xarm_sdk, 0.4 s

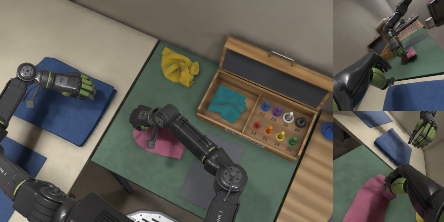R 438 182 910, 1 0 -100, -9 100 0, 0, tips 17 42 125, 23 54 127, 4 48 126, -12 47 122, -27 49 109. L 433 396 993, 16 -44 -89, -31 83 -46, 27, tips 15 -26 124, 21 -68 125, 4 -68 125, -12 -68 122, -28 -69 109. Base. Camera 84 -174 2371, 29 19 -94, 45 -89 -4
right.set_servo_cartesian([438.5, 181.5, 909.8, 179.9, 0.4, -174.8])
right.set_gripper_position(0)
right.move_thumb(16.6, 42.2, 124.8)
right.move_index(22.9, 54.2, 126.7)
right.move_middle(3.5, 47.8, 126.3)
right.move_ring(-12.4, 46.5, 121.9)
right.move_little(-27.2, 48.7, 109.1)
left.set_servo_cartesian([432.6, 396.3, 992.7, -152.3, -0.2, -159.4])
left.set_gripper_position(237)
left.move_thumb(15.2, -25.8, 124.2)
left.move_index(20.9, -67.6, 125.5)
left.move_middle(3.9, -67.5, 125.2)
left.move_ring(-12.3, -67.7, 121.9)
left.move_little(-27.9, -69.3, 109.5)
base.move(0.0, 0.0, 0.0)

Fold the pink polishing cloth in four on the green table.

right.set_servo_cartesian([441.2, 162.5, 916.7, 177.3, 0.3, -174.2])
right.move_thumb(20.4, 79.5, 103.7)
right.move_index(19.2, 29.9, 115.4)
right.move_middle(5.2, 36.1, 119.4)
right.move_little(-27.1, 49.4, 109.0)
left.set_servo_cartesian([432.6, 396.0, 992.8, -152.3, -0.2, -159.4])
left.set_gripper_position(236)
left.move_thumb(15.2, -25.9, 124.2)
left.move_index(21.2, -67.7, 125.6)
left.move_middle(3.9, -67.4, 125.2)
left.move_little(-27.9, -69.4, 109.5)
